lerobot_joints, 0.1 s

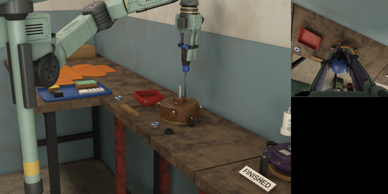R joints -21 111 77 78 70 107 -63, 735 -196 1024, -2 1 -100, 2 -100 -1, 31. Torso joints 603. Base. Camera -400 -1068 1282, 69 66 -28, 69 -72 0
{"j1.pos": -21.0, "j2.pos": 111.1, "j3.pos": 77.2, "j4.pos": 77.7, "j5.pos": 70.3, "j6.pos": 107.4, "j7.pos": -63.3, "grip.pos": 26, "t1.pos": 602.8, "forward.pos": 0.0, "left.pos": 0.0, "turn_left.pos": 0.0}

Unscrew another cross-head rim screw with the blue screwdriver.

{"j1.pos": -20.4, "j2.pos": 109.2, "j3.pos": 75.0, "j4.pos": 78.1, "j5.pos": 73.2, "j6.pos": 109.4, "j7.pos": -35.0, "grip.pos": 18, "t1.pos": 604.0, "forward.pos": 0.0, "left.pos": 0.0, "turn_left.pos": 0.0}
